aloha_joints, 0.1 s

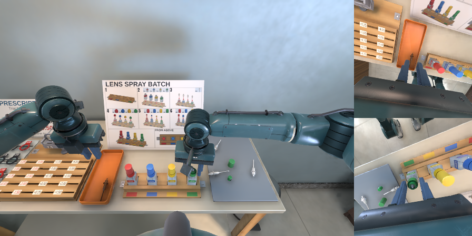R joints 78 25 -94 104 77 -84 -93, 400 -51 890, -1 0 -100, 11 99 0, 33. L joints 47 55 -45 119 68 -105 -128, 412 260 962, 10 1 -99, 2 -100 0, 20. Torso joints 424. Base. Head 0 40. Camera 114 0 1362, 76 0 -64, 0 -100 0
[0.829, 0.958, -0.778, 2.084, 1.191, -1.826, -2.231, 0.18, 1.353, 0.433, -1.641, 1.813, 1.351, -1.466, -1.630, 0.30, 0.424, 0.000, 0.000, 0.000, 0.001, 0.700]

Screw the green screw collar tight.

[0.829, 0.958, -0.778, 2.084, 1.191, -1.826, -2.231, 0.18, 1.352, 0.435, -1.641, 1.814, 1.351, -1.464, -1.641, 0.30, 0.424, 0.000, 0.000, 0.000, -0.001, 0.700]
